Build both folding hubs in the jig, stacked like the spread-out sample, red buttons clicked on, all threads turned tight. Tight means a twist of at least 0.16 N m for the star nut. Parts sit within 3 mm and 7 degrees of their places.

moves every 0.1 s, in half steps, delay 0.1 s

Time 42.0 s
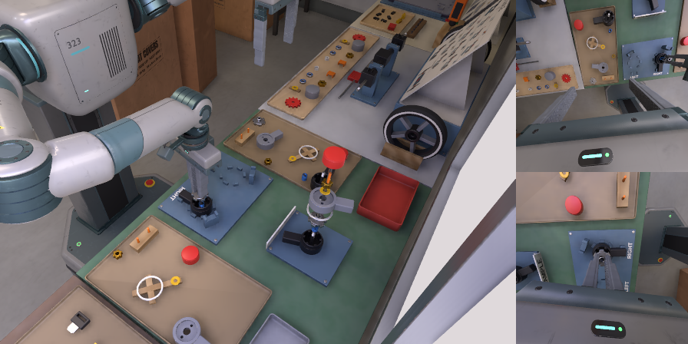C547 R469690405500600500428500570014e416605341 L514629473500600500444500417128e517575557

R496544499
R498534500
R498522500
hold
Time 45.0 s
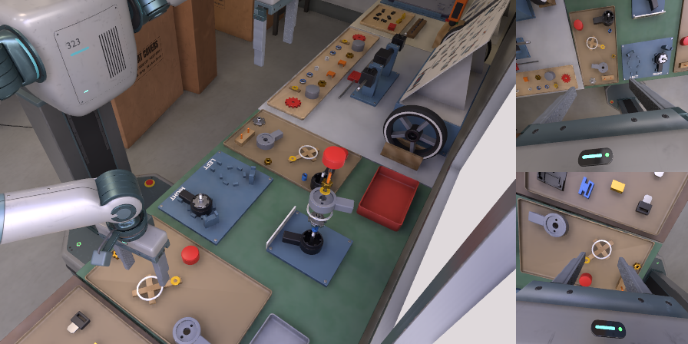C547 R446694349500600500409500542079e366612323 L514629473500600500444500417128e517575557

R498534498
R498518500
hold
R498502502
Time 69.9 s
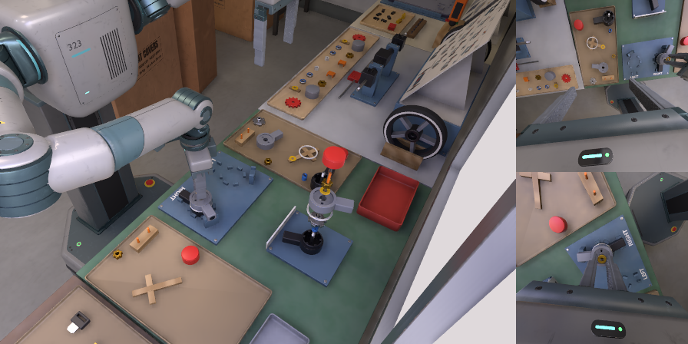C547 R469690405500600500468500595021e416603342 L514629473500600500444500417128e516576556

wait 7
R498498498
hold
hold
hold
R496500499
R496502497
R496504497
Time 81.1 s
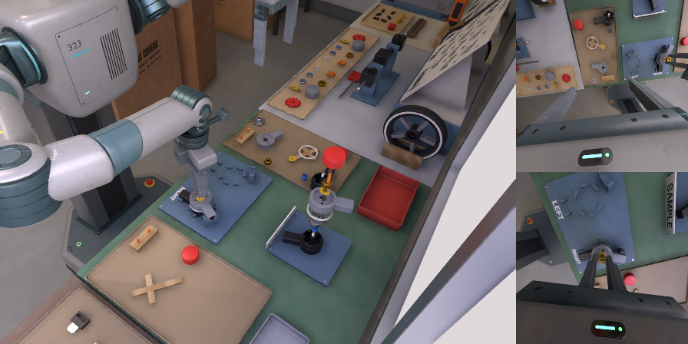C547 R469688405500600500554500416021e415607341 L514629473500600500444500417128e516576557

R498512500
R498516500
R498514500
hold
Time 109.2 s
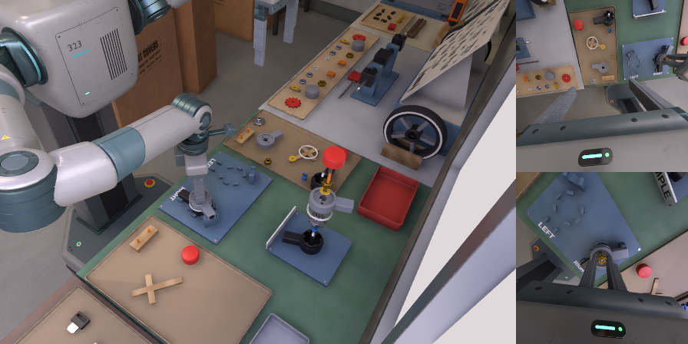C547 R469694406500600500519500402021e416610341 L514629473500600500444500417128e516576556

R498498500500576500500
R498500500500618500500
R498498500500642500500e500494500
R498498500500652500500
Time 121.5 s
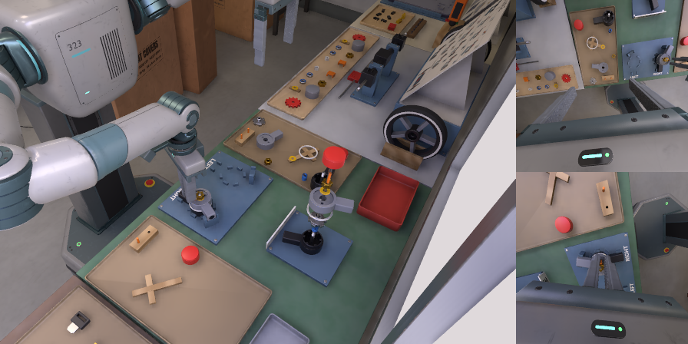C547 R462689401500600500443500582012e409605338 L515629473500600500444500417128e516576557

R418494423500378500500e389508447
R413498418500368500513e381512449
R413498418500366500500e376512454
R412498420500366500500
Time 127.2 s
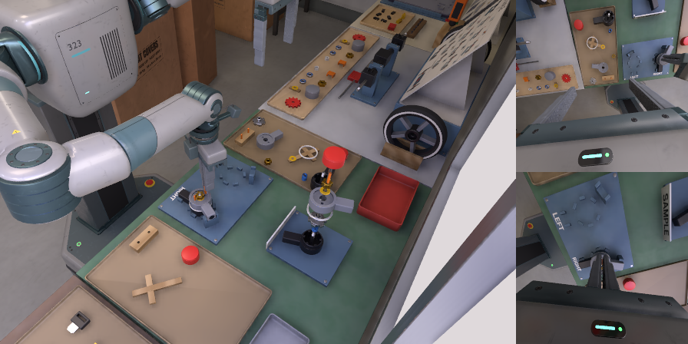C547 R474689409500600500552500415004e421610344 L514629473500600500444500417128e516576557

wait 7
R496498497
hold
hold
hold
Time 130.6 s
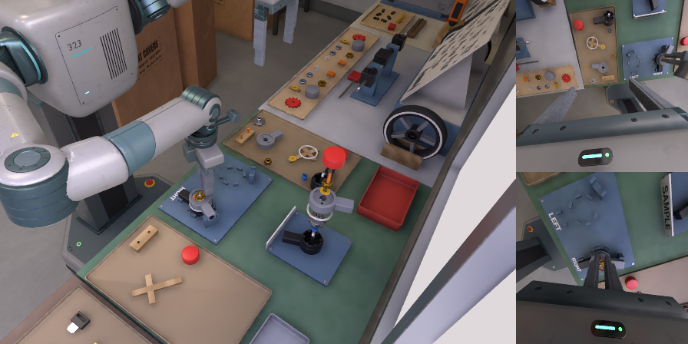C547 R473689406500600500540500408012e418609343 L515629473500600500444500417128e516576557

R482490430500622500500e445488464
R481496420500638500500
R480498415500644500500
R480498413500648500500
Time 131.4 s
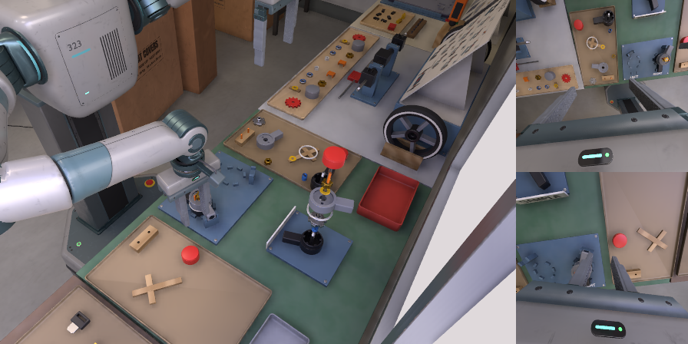C547 R468688383500600500417500444053e402607333 L514629473500600500444500417128e516576557

R484516428498628500500
R484536438500606500500e466518484
R489554458500576500500
R493558472500548500500
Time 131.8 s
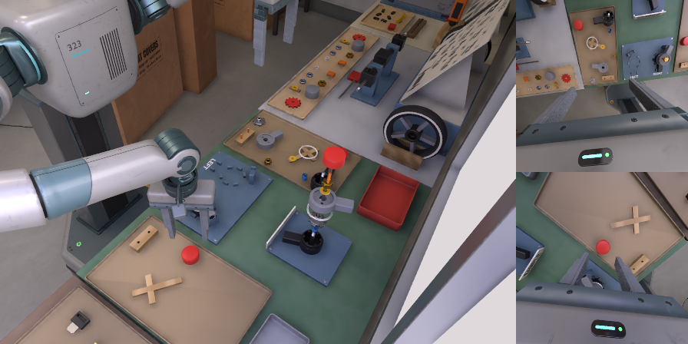C547 R466691372500600500400500508063e394608330 L514629473500600500444500417128e516576557

R496550487500526500500
R497536495
R498520498
hold
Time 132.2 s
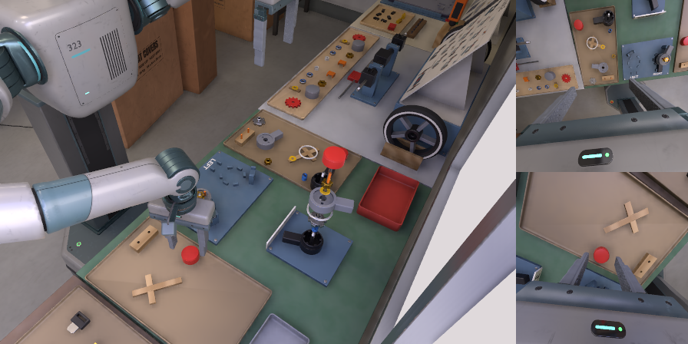C547 R466699369500600500403500524063e393612329 L514629473500600500444500417128e516576557

hold
hold
R498498502
hold
R498498502
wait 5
R500498502
hold
hold
R500502502500500500492
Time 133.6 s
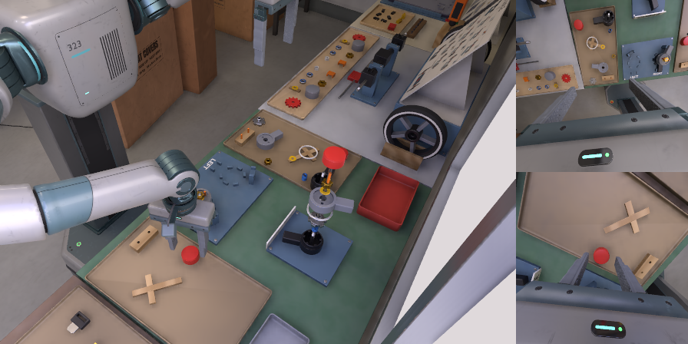C547 R466699369500600500403500524063e393613329 L514629473500600500444500417128e516576557

R500508500
R500518500
R500526500
R498528500
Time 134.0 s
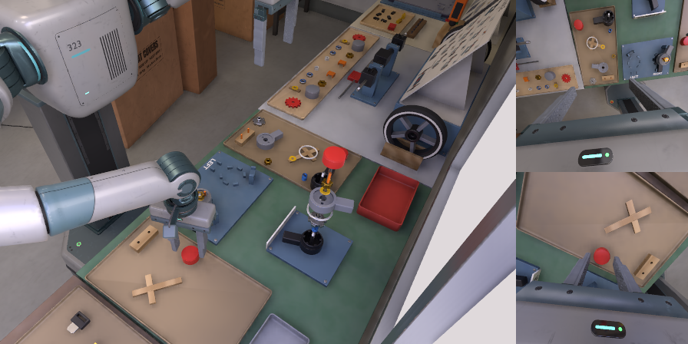C547 R466701369500600500403500524055e393614329 L514629473500600500444500417128e516576557

R498526500
R498520502
hold
hold
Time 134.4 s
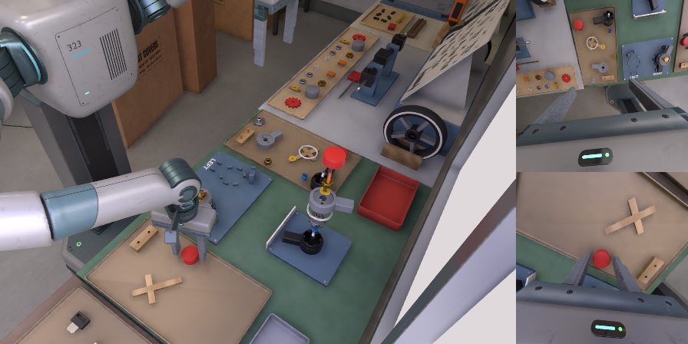C547 R466705369500600500403499524055e394617329 L514629473500600500444500417128e516576557

hold
R500500500498500498460
R498500500498500500460
R498498500500500500460
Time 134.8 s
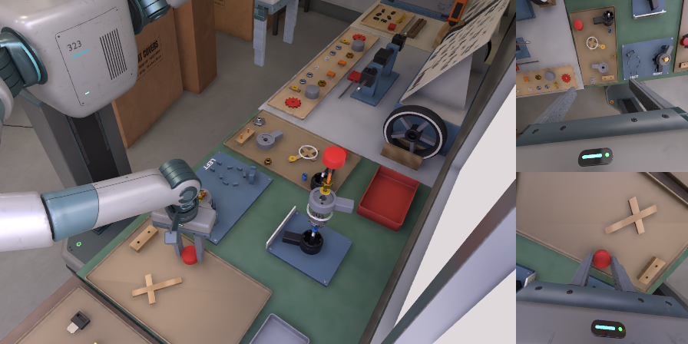C547 R466706369500600500403500524042e394617329 L514629473500600500444500417128e516576557

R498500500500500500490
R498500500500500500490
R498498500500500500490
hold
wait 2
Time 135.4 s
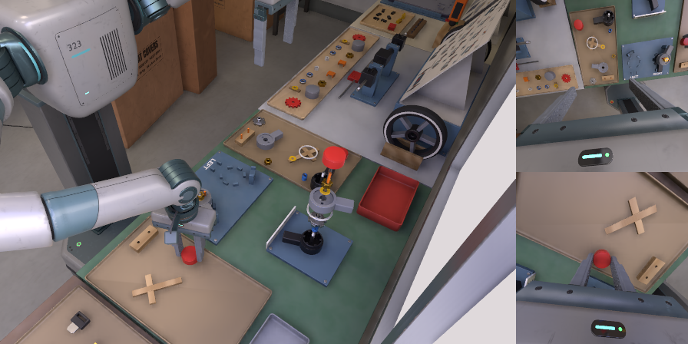C547 R466706369500600500403500524042e394617329 L514629473500600500444500417128e516576557

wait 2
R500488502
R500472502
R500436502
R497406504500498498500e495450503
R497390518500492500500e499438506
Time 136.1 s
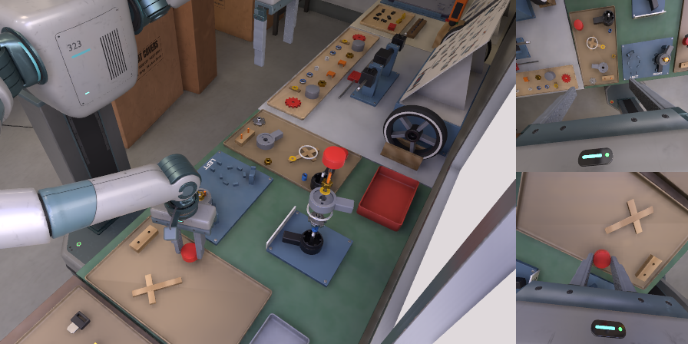C547 R466699369500600500403500524042e393613329 L514629473500600500444500417128e516576557

R500394538500484500500e512440512
R504422574500466500500e535456520
R506452607500452500500e560468530
R508478631500440500500
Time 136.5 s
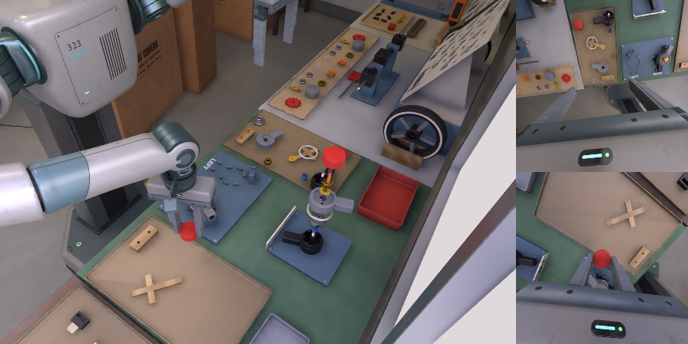C547 R467686376500600500401500513042e394606330 L514629473500600500444500417128e516576557

R507490639500436500500
R504502629500442500500
R504508610502450500500
R503514580502464500500
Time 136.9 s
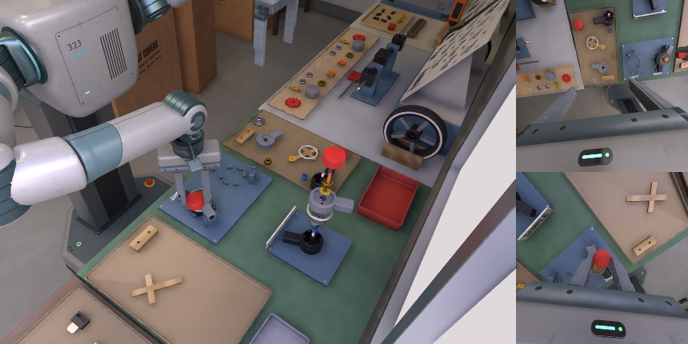C547 R468684396500600499402500481042e407603337 L514629473500600500444500417128e516576556

R501518555502474500500
R499516530
hold
R497504506
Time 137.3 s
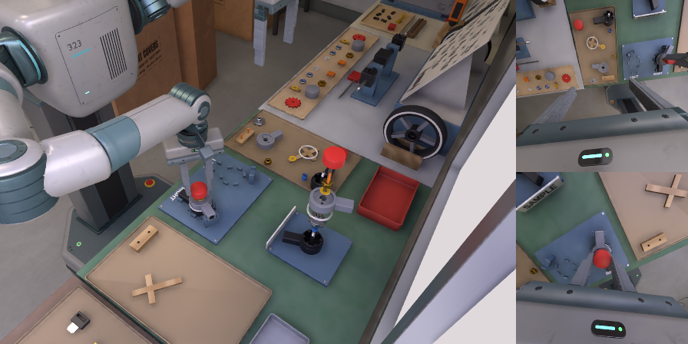C547 R469687405500600500406500467042e415605341 L514629473500600500444500417128e516576556

hold
hold
R498500500
hold
hold
R498498500
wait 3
R500500502
R500506502
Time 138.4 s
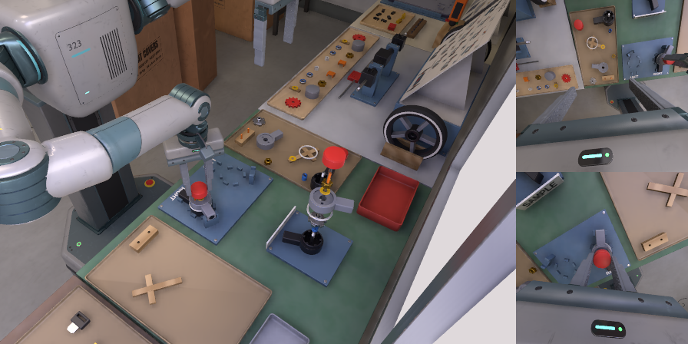C547 R469687405500600500406500467042e415606341 L514629473500600500444500417128e516576557

R500512502
R498520500
R498526500
R498524500
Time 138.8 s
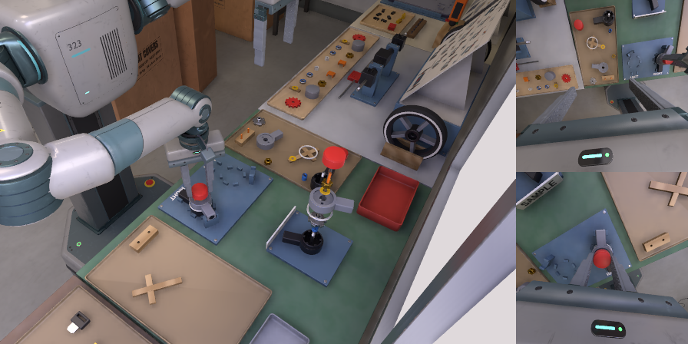C547 R469690406500600500406500467042e416607341 L514629473500600500444500417128e516576557

R498518500
R498510500
hold
hold
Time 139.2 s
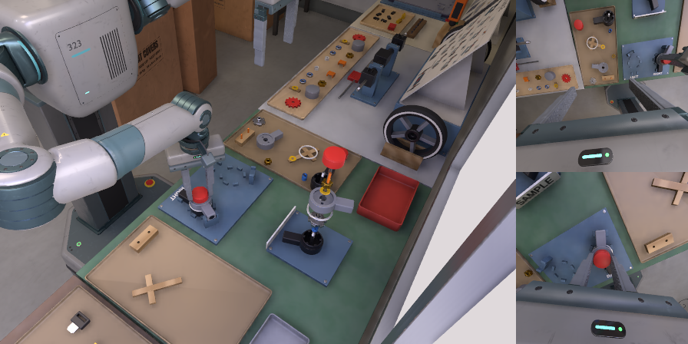C547 R469692406500600500406500467042e416609341 L514629473500600500444500417128e516576557

hold
R498506500
R498512500
R498518500
R498522500
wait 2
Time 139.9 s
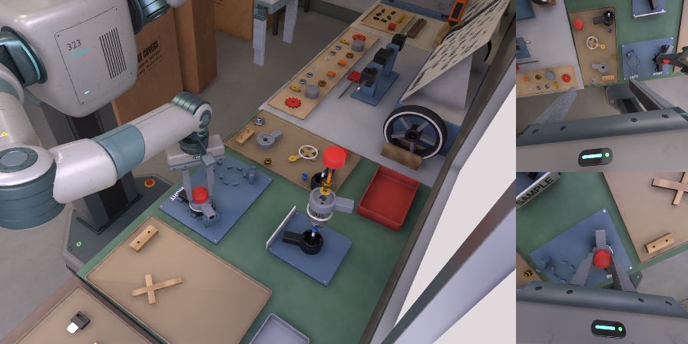C547 R469693406500600500406500467042e416609341 L514629473500600500444500417128e516576556

R498510500
R498500500e502496502
R498496500
R498492500
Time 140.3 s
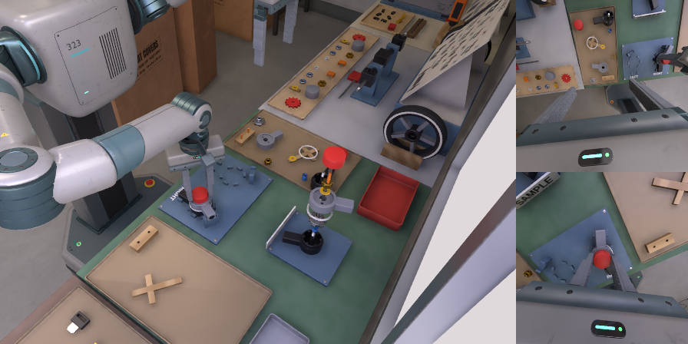C547 R469693406500600500406500467042e416609341 L514629473500600500444500417128e516576556

R498488500
R496486501
hold
hold
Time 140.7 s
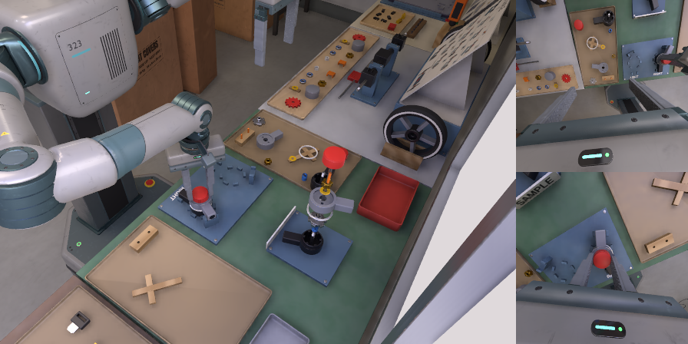C547 R469692406500600500406500467042e416608341 L515629473500600500444500417128e516576557

R498494500
hold
hold
R498502500 L503498492500506500500
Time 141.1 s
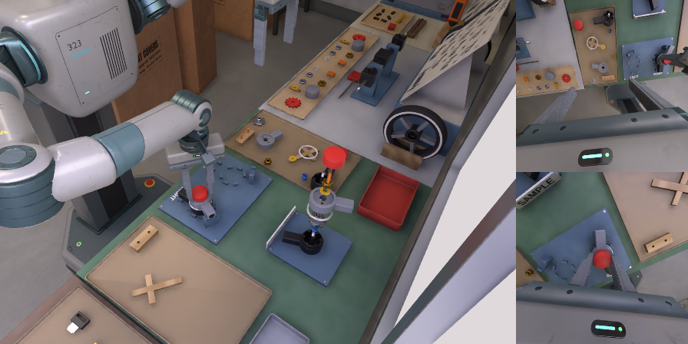C547 R469692406500600500406500467042e416608341 L515629473500600500444500417128e516576557

R498508500 L514498480500514500500
L541498450500534500500
R498504500500500500510 L567498418500554500500
R498500500500500500508 L592500390500574500500e528514381
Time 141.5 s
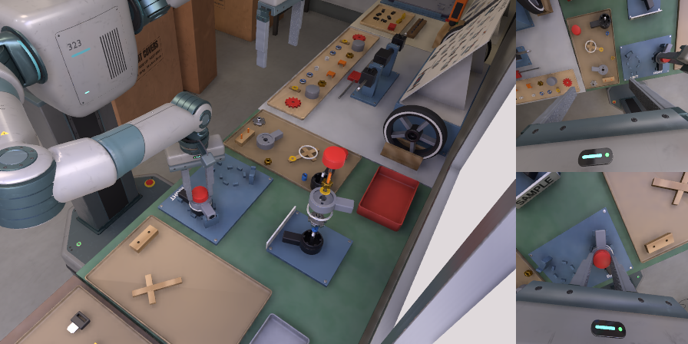C547 R469693406500600500406500467042e416609341 L518629469499600500436500423128e517576554

R498496500 L607500372500586498460e526516360
R496484499 L615500363498594498460e522522346
R496466499 L615500361498596498460e513522338
R490432490 L609502371498590498480
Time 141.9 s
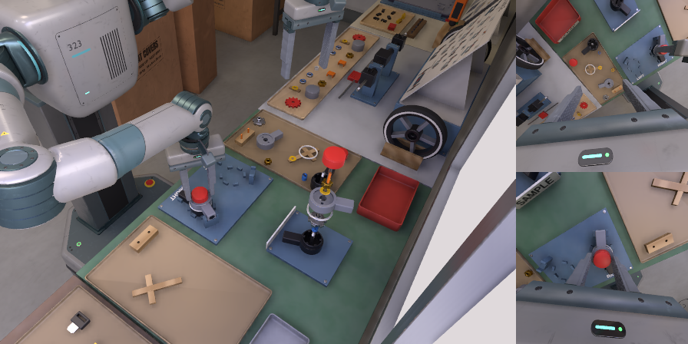C547 R469691405500600500406500467050e416607341 L537629447499600500406499465088e522579528

R480406476 L597508385499580496500
R455404444 L576530412499562496500
R428424411e387464446 L554558436499546496500
R405454380e353484432 L531588463
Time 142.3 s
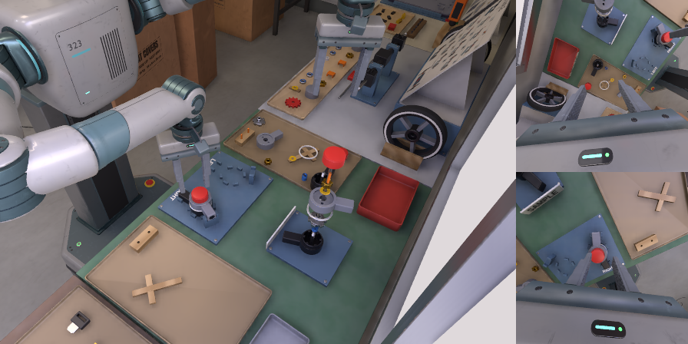C547 R466679401500600500406500467050e411602339 L549631432499600500400499499078e521582512

R395478364500500500540 L516608480498514498500
R399492367500500500540 L505620493e520560503
R410496383500500500540 L502626500e521562510
R435498416498500502540 L500626502e519562509
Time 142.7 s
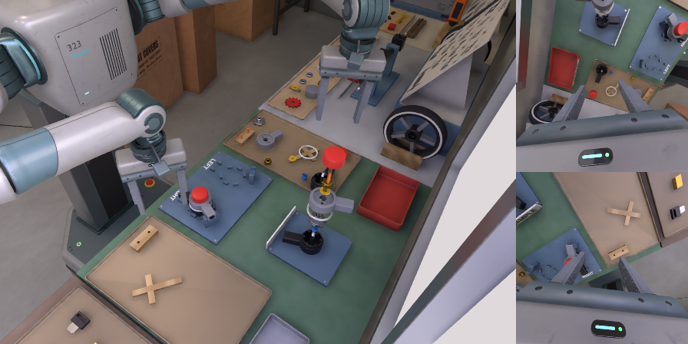C547 R450675380501600501406501467091e386600329 L552648428500600500400500508078e524591508

R458498448498500502537 L499628504e517564507
R480500476 L499628504
L499628504
L498622502
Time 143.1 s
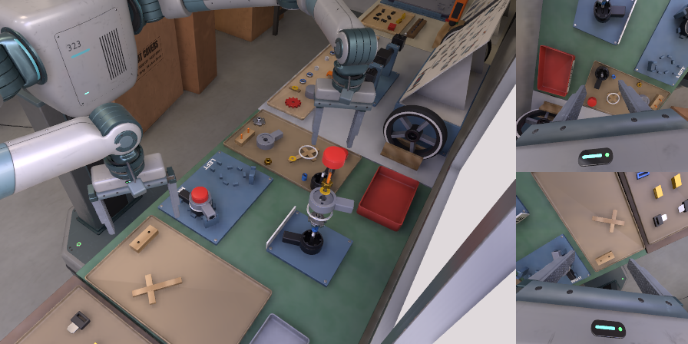C547 R443675372501600500406501467128e372602325 L552668428500600500400500508078e526600510

L498616502
L498600502
L498582502e503544492
L498554502
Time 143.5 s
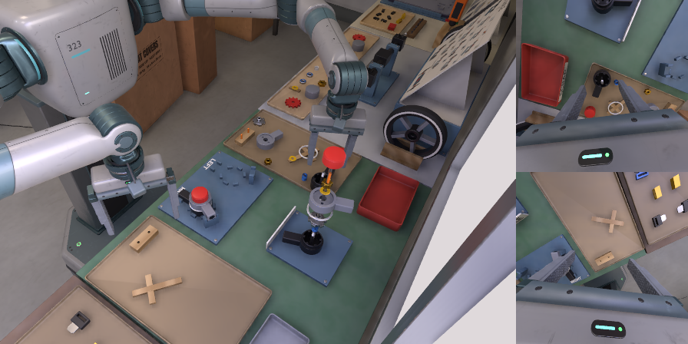C547 R443675371500600500406500467128e372603325 L552686428500600500400500508078e528610510

L498530502
L498514502
hold
hold
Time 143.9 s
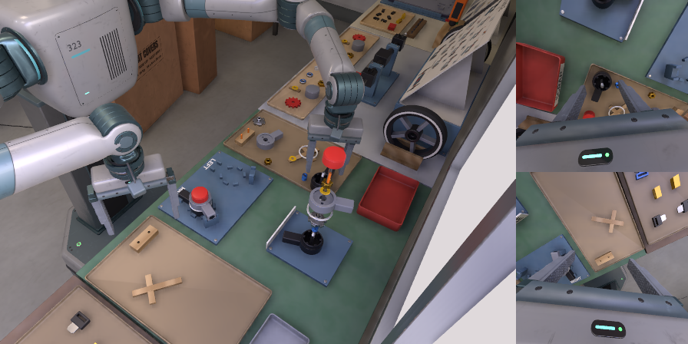C547 R443675371500600500406500467128e372602325 L552691428500600500400500508078e528613510

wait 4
L497496504
hold
hold
L497496504
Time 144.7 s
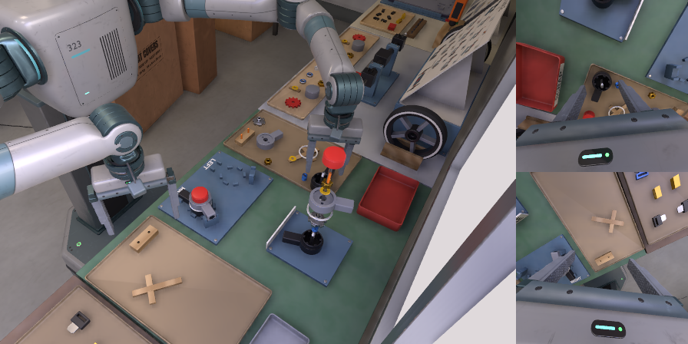C547 R443675371500600500406500467128e372602325 L552691428500600500400500508078e528614510

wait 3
L500504502500498500492
L499510504500496500500
L499526504
L499538504
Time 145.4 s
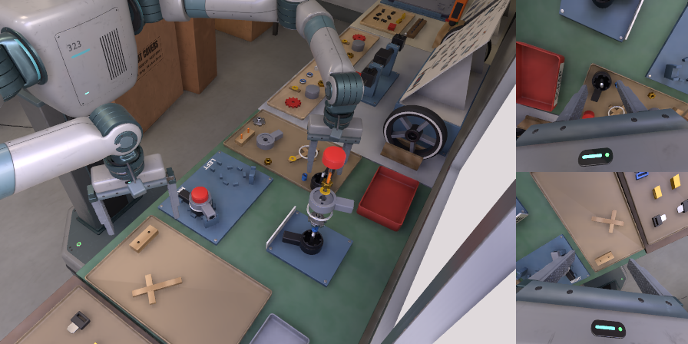C547 R443675371500600500406500467128e372602325 L552692428500600500400500507070e529614510

L500548502
L500552502
L498550502
L498542502
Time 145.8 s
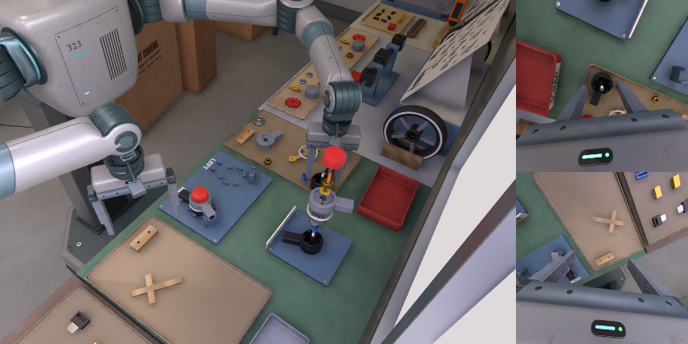C547 R443675371500600500406500467128e372602325 L552699429500600500400500506070e529618510

L498528502
L498516502
hold
L500502502
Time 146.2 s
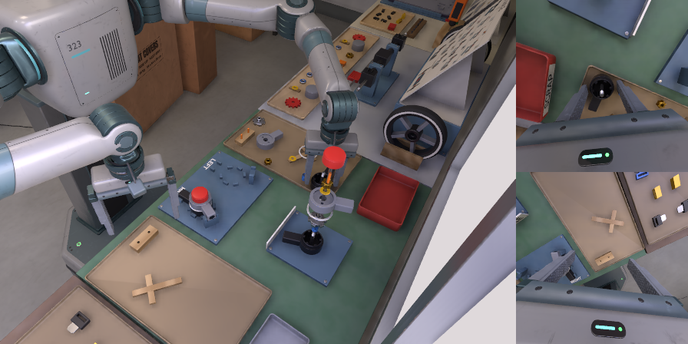C547 R443675371500600500406500467128e372602325 L552704429500600500400500506070e529621509

hold
L500498502500500500460
L498498502500500500460
L498498502500500500460
